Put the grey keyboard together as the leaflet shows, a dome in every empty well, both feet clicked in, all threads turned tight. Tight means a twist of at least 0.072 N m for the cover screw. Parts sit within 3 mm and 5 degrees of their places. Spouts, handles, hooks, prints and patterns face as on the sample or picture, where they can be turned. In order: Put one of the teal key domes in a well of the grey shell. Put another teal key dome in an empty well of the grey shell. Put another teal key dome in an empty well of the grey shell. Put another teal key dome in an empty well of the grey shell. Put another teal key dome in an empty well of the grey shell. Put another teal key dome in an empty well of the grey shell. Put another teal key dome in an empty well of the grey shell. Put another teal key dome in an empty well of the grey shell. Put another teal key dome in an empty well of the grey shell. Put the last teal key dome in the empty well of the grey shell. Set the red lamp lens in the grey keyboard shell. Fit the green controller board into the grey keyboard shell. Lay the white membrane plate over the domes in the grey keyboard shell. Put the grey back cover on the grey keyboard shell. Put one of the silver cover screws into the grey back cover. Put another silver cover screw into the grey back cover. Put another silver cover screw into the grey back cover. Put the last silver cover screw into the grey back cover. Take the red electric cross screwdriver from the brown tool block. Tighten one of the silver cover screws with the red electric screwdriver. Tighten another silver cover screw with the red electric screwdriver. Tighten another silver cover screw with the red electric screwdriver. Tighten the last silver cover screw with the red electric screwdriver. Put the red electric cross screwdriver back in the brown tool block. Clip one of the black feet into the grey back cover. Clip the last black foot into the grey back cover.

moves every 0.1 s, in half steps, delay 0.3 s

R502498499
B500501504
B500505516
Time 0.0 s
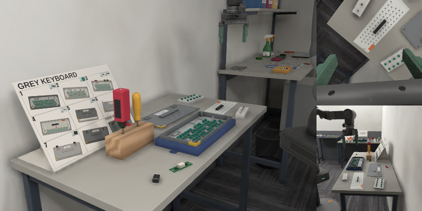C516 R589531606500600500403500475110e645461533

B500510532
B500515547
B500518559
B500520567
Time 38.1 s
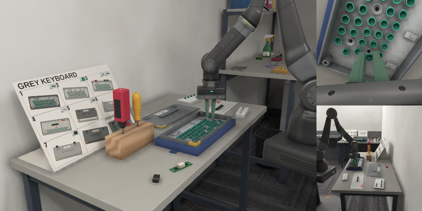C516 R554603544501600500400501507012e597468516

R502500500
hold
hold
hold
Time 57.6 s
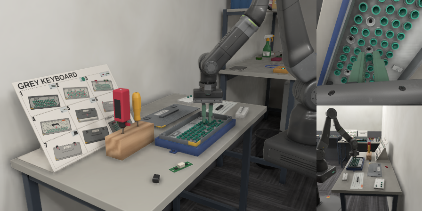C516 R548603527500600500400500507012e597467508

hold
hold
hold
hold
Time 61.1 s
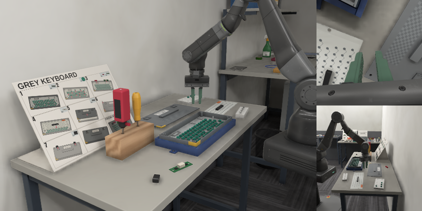C516 R544599589500600499400500507020e589477539

R495502604
R495502604
R495506604
R495508604
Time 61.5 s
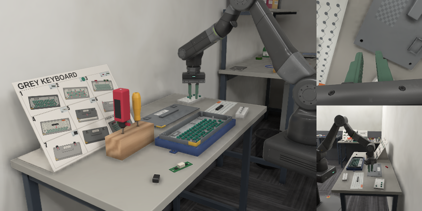C516 R543600611500600499400500507020e586485552

R495512604
R495516598
R497524576
R499528550
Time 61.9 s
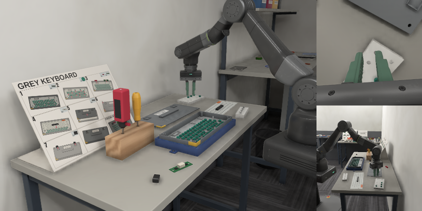C516 R542601634500600499400500507020e584496566

R498522524
R500514508
R500508500
R502506498
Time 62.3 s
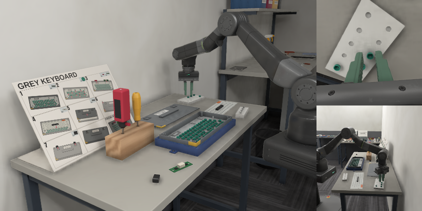C516 R541606651500600499400500507020e581509576

hold
R502500498
hold
hold
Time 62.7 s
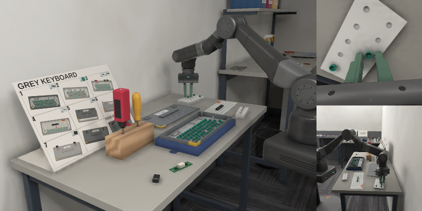C516 R541609652500600500400500507020e581511578

R500498498
hold
R500498496
R500498496
hold
R500498498
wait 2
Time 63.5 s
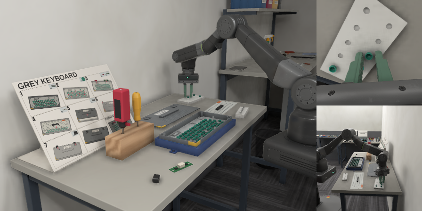C516 R541609652500600500400500507020e581511577

R502498498500500500490
hold
hold
hold
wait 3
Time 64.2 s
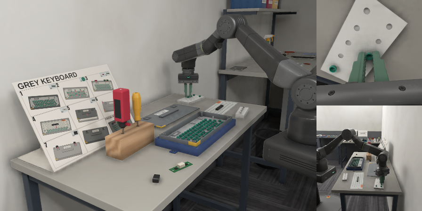C516 R541609652500600500400500507012e581511577

hold
R500492498
R500482496
R502466478
R503456456
R503456426
R503468404
R505478394
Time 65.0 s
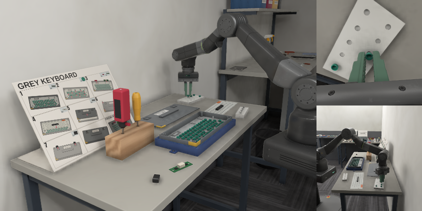C516 R541606650500600500400500507012e581508576

R505484392
R505488392
R505490390
R505492390
